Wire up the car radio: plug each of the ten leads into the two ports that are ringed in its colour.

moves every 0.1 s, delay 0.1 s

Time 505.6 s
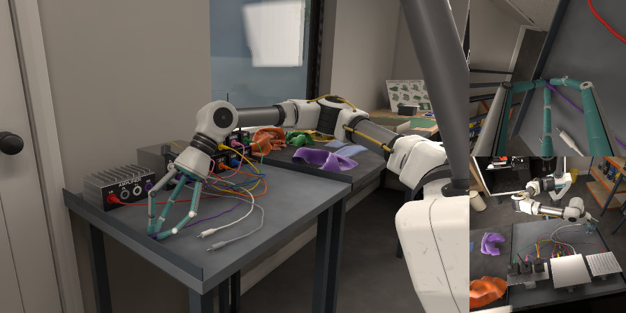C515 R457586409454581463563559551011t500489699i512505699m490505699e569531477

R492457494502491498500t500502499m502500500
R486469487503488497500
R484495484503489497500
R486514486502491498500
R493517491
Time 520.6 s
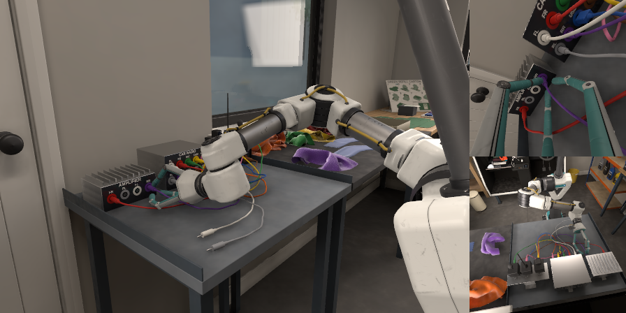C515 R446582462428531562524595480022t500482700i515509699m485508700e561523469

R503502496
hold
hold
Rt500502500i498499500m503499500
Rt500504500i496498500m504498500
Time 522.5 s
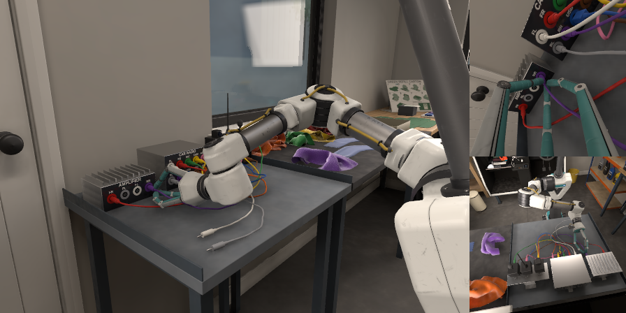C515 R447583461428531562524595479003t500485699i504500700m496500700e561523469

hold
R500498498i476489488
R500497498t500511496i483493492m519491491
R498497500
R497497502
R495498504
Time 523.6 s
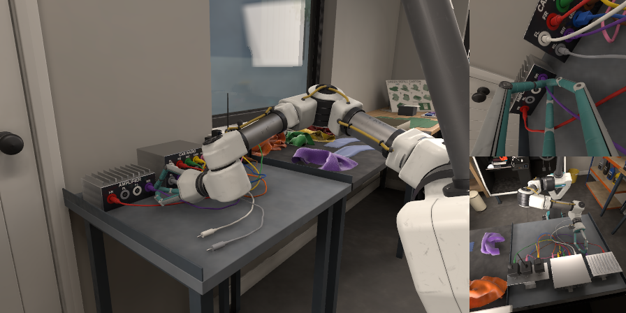C515 R446582462428531562524595480000t500492696i504496698m505504698e561523469

R491502509t500500502i487498496m504490497
Rt500498503i488499497m502491498
hold
Rt500500501
Rt500505498i486499495m505490496
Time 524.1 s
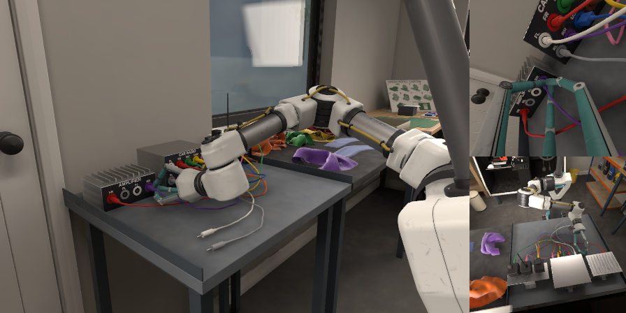C515 R444583465429531563523595479004t500488698i504495700m505505698e561524470

Rt500506498i487498495
R500500499t500503500i492502497m500494498
R501500499t500499501i503508499m490500500
R499499497t500496501i510512500m483504501
R497499495t500495501i510512500m484503501
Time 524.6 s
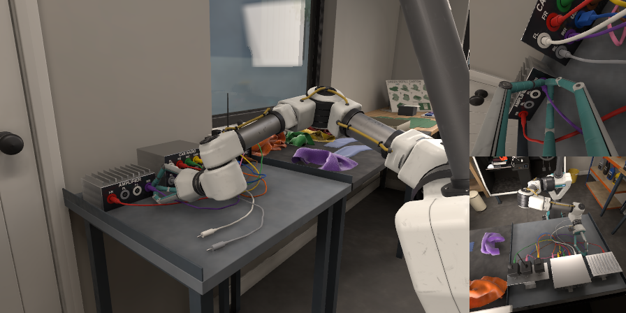C515 R444582465429531563523595479003t500487699i505497699m502506698e561524470

R500498491t500496501m489502501e496497496
R506499489e498499498
R510500489m499500500e500498499
R510502491
R507502494t500501500
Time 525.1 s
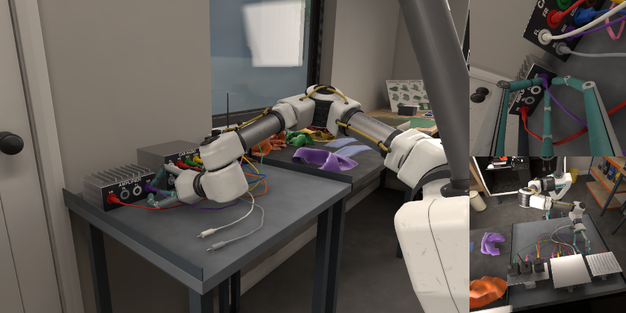C515 R445583462428531562524595479022t500482700i515508699m485508700e560523469

R503501496
hold
Rt500504499i498499500m503499500
Rt500502499i496498500m504498500
Rm504497500
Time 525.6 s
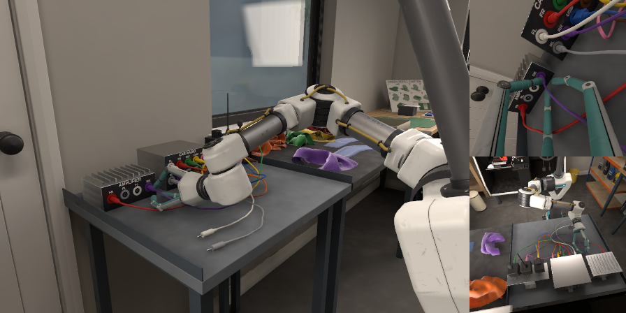C515 R446583461428531562523595479019t500483700i514508699m487508700e560523469

Ri497498500m504497500
Rt500501500i497498500m504497500
Rt500500501i497498500m505498500
Rt500501500i496498500m505498500
Rt500500499m505498500
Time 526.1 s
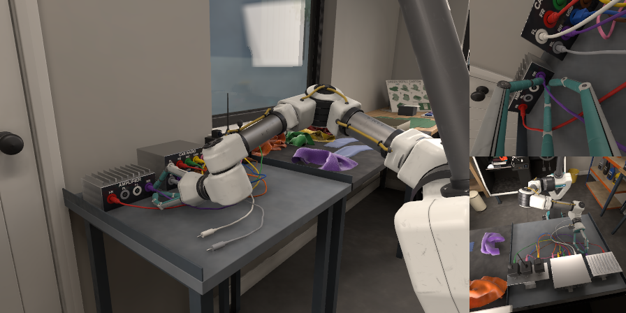C515 R446583461428531562524595479010t500482700i508505699m493504700e560523469

Rt500501499i496498500m504497500
Ri496498500m505497500
Rt500499500i496498500m505497499
Ri495498500m505498499
Ri494497499
Ri493497499
Rt500503499i493497497m507497497
Rt500510497i485493493m516493493
Rt500504501i494498499m505499499
Rt500504499i489496496m511496495
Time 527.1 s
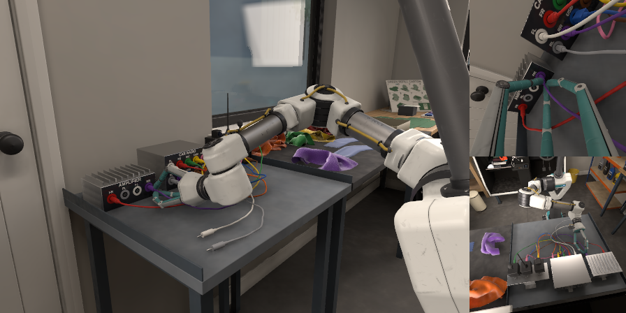C515 R446583461428531562524595479003t500484699i504500700m496499701e560523469

Rt500510496i480491491m520491490
Rt500518493i472486486m528486486
Rm528487486
R500497498
R500496498t500514496i476491489m523487488
R499496500t500510497i480494492m518490491
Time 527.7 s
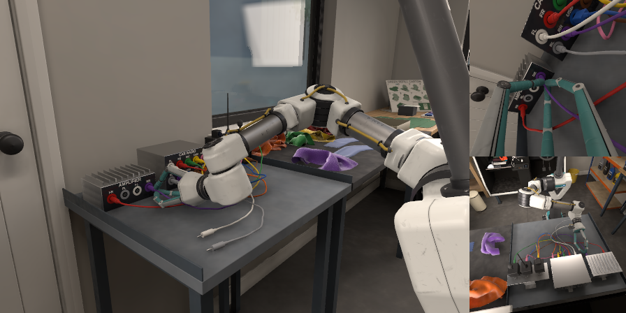C515 R446583461429531563524595479000t500486698i503497700m499500700e560523469

R497497502
R495498504
R494499504t500510497i478496491m516486491
R493499505t500497501i494505499m500495499
R493500506t500502500i487501496m506491496
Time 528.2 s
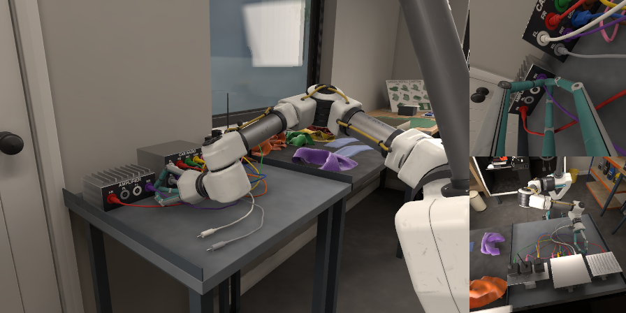C515 R446582462429531563524595479003t500488697i503494699m504504699e561523469

R492500507
R491500508t500505499
hold
R496499500t500506498i486500495m508489494
Rt500507498i484499495m510488494
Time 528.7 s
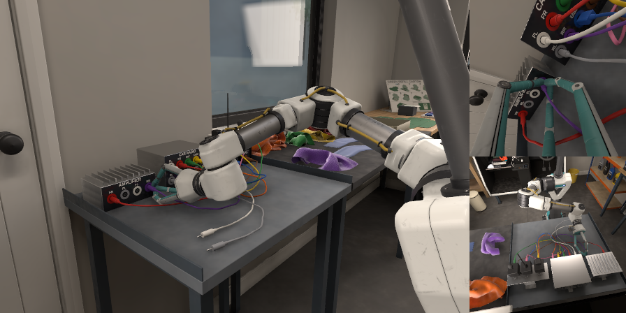C515 R444583465429531563524595479004t500486698i503494699m503504700e561524469

Rt500508498i483498494m511487493
Rt500509497i482497493m512487492
Rt500506498i488499495m507490494
R500499499t500501500i501506499m495498498
Rt500494501i507510500m487503500
R499498497t500489501i512513501m483504501
R498497495t500488501i510511501m487503501
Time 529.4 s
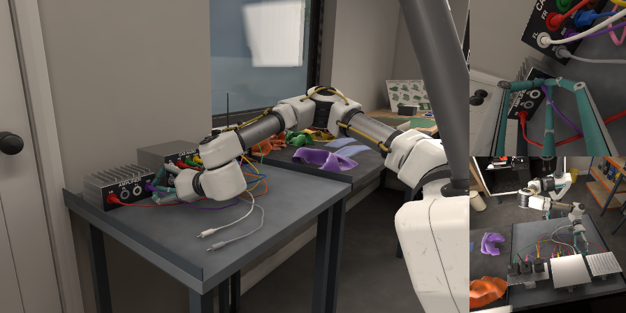C515 R443583465428531562524595479008t500483699i507500698m495506699e561524470

R502497491t500494501
R507499489t500501500
R510501488t500504500e499500499
R510502490t500505500e499500499
R507501493t500504500
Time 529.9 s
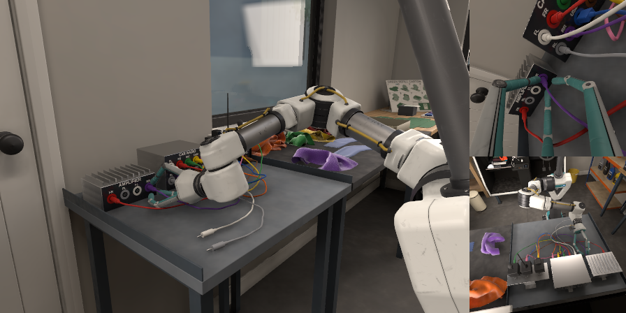C515 R445583462428531562524595479025t500476699i515508699m486508700e560524469

Rt500504500
Rt500504500
Rt500502500i498499500m503498500
Rt500505500i496498500m504497500
Rt500505500m504497500
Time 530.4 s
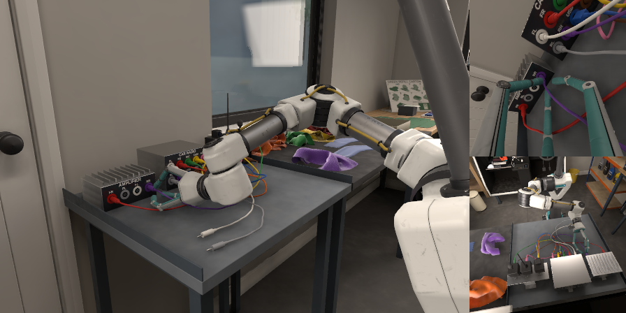C515 R447583461428531562524595479021t500483700i515508699m486508700e560523469

Rt500501500i496498500m505497500
Rt500499500i496498501m505498500
Rm505498500
Ri496498500m505497500
Ri495497500m504497500
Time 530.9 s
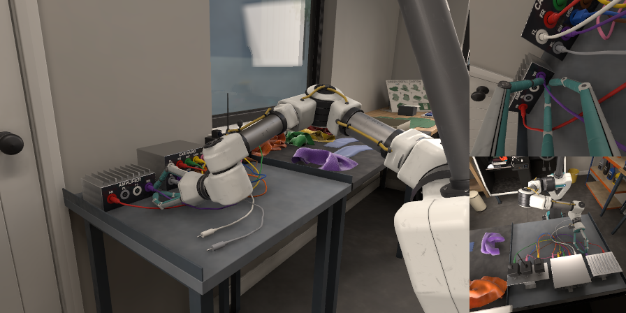C515 R447583461428531562524595479010t500484700i509505700m494504700e561523469

Ri495497500m505497500
Ri494497500m505497500
Ri493497499m506498499
Rt500505499i493497497m507497497
Rt500512496i484492492m516492492
Rt500518493i476488487m524488487
